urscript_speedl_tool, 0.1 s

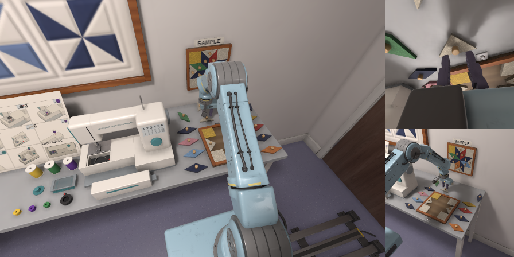R 65 672 710, 0 100 0, 99 0 11, 27. Camera 717, 0 74 67, 100 0 0

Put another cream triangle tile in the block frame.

speedl(in_tool([-0.001, 0.001, 0.031, 0.00, 0.00, 0.00]), a=5)
rq_move(160)
